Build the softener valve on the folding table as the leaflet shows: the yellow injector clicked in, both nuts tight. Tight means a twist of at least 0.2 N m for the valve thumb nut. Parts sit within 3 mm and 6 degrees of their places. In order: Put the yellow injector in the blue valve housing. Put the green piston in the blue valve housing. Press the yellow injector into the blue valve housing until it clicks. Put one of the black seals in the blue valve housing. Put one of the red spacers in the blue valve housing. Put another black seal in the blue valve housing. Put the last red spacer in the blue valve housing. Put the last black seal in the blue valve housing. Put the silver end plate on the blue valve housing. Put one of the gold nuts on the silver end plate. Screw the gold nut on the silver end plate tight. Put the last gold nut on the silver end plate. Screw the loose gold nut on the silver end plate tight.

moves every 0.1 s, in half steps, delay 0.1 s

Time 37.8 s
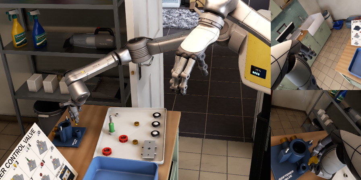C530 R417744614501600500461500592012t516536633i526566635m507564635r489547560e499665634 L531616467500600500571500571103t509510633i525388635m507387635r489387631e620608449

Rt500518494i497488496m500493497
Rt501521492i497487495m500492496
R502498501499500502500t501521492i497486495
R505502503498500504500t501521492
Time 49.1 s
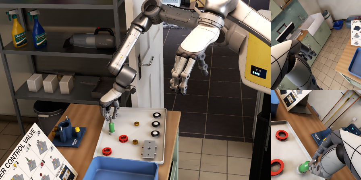C530 R458747619500600500407500464005t516534634i517563636m507548580r489543571e519634676 L531616467500600500571500571103t509510633i525388635m507387635r489387631e620608449

Rt500503501i500495500
Rt500499500i500499499
Rt500503499i501495498m500499499r500500499
Rt501508497i502491496m500500496r500500497
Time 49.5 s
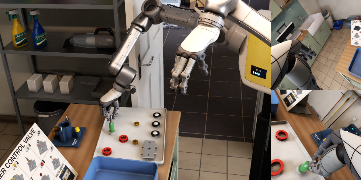C530 R458747619500600500407500464004t516534635i517560636m507548580r489543571e519634676 L531616467500600500571500571103t509510633i525388635m507387635r489387631e620608449

Rt501511497i502490497
Rt501510497m500500496r500500497
Rt501510497m500500497r500500497
Rt501510497m500500497r500500497
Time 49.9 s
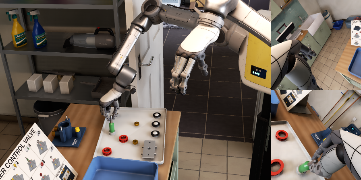C530 R458747619500600500407500464001t516536634i518559635m507547576r489543568e519634676 L531616467500600500571500571103t509510633i525388635m507387635r489387631e620608449

Rt501510497m500500497r500500497
hold
R504490500t501510497i501490496m500500497r500501497
R504480500500502500500
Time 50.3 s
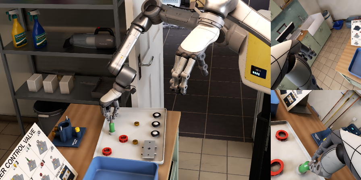C530 R458747619500600500407500464001t516536634i518559636m507547572r489543565e519634676 L531616467500600500571500571103t509510633i525388635m507387635r489387631e620608449

R504464500500504500500t501510497m500500497r500501497
R504448500500506500500
R498428499500508500500t501510497m500501497r500501498
R489410499500510500500
